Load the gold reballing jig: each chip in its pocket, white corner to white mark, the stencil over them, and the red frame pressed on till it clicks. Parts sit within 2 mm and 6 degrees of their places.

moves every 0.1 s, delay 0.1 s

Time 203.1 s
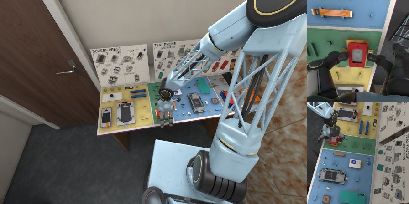C558 R519695350500600500515500401048t500463660i530606670m500534661r470608669e570525327

R500487500i500513490r500512491
R501480500i500510492r500510492
R501473500r500505496
R500468499i500504497r500503497
R500467500r500505496
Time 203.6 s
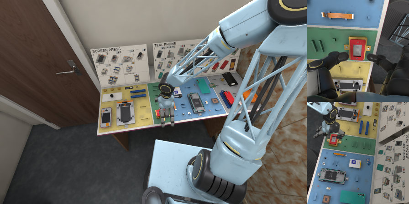C558 R518685351500600500515500401049t500463659i530623658m500535661r470621661e574521319

R500472500i500501499r500503497
R500478500
R500487500
Rr500501499
hold
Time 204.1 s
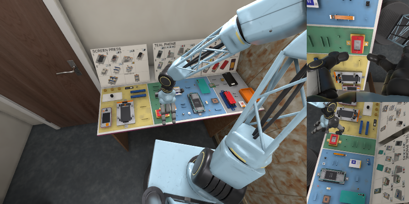C558 R519673350500600500515500401049t500463659i530624657m500535661r470624657e578514307

hold
hold
hold
hold
hold
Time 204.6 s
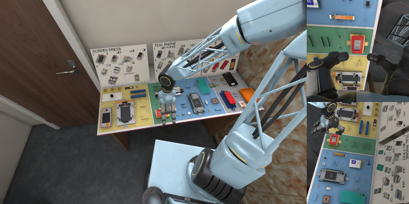C558 R519673350500600500515500401049t500463659i530625657m500535661r470625657e578515307

hold
hold
hold
hold
hold
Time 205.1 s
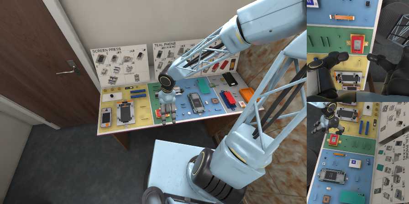C558 R519673350500600500515500401049t500463659i530625657m500535661r470625657e578515307

done
